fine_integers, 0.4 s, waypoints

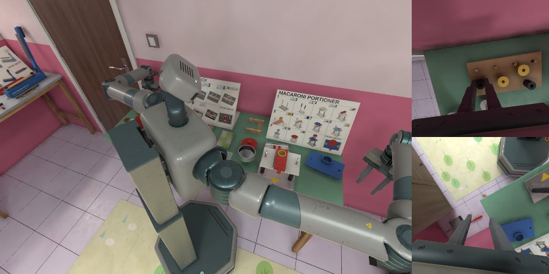R 609 -469 198, 0 0 -100, 8 100 0, 49. L 227 857 24, 0 0 -100, 56 -83 0, 21. Base. Camera -127 -495 987, 34 60 -73, 83 -56 -7
60946,-46876,19824,-1231,-31384,56,4896,22727,85717,2390,-30009,-9174,7,2093,0,0,0

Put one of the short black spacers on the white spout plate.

60928,-46850,19843,-1149,-31416,36,4896,23271,82941,7390,-30068,-9022,60,47,5,10,-2
